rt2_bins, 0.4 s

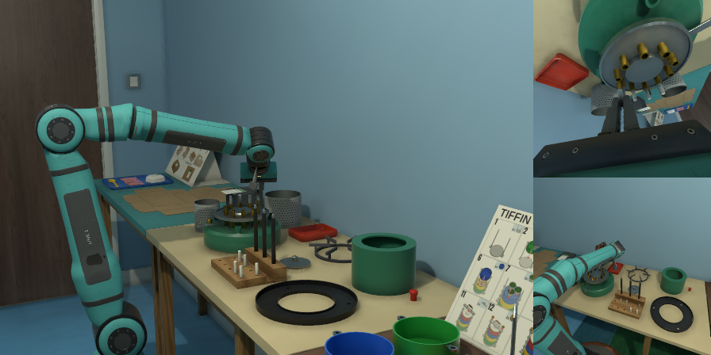R 545 -68 173, 42 49 -77, -76 65 0, 7. Camera -800 -1504 614, 68 71 -20, 72 -70 -2

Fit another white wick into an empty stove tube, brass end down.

0 128 128 120 128 128 128 255
